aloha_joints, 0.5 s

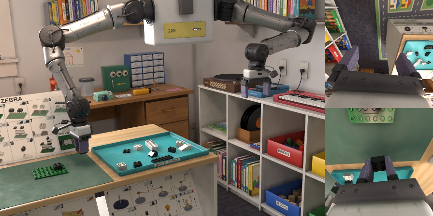R joints 0 78 -57 97 61 -38 -79, 237 -531 853, 0 0 -100, -95 -30 0, 30. L joints 67 48 -95 121 65 -80 76, 393 192 1039, 0 0 -100, 0 -100 0, 94. Torso joints 537. Base. Camera 1779 -664 1379, -93 29 -24, 31 95 -4
[1.162, 0.844, -1.654, 2.119, 1.131, -1.389, 1.327, 1.00, 0.008, 1.362, -0.997, 1.691, 1.057, -0.669, -1.386, 0.32, 0.537, 0.000, 0.000, 0.000]

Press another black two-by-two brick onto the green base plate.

[1.163, 0.844, -1.654, 2.119, 1.131, -1.390, 1.327, 1.00, 0.074, 1.316, -0.946, 1.272, 1.534, -0.676, -1.907, 0.00, 0.537, 0.000, 0.000, 0.000]
